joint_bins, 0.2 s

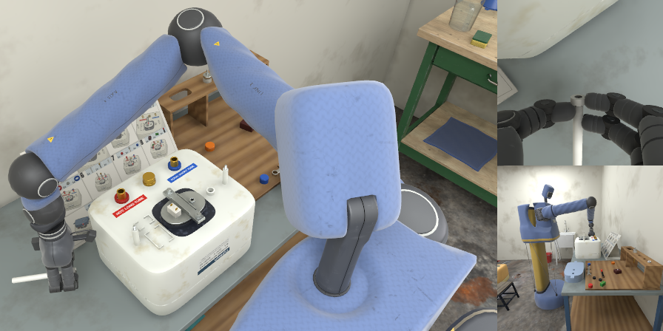R joints 101 9 -112 106 -69 3 41, 651 107 89, 3 -1 -100, -83 56 -2, 7, tips 0 -17 158, 15 14 159, -15 12 159. Torso joints 704. Base. Camera -63 298 1113, 47 -54 -70, -71 -70 7

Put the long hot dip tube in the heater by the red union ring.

134 130 134 134 124 127 161 0 128 128 128 128 128 128 128 128 128 127 128 128 128
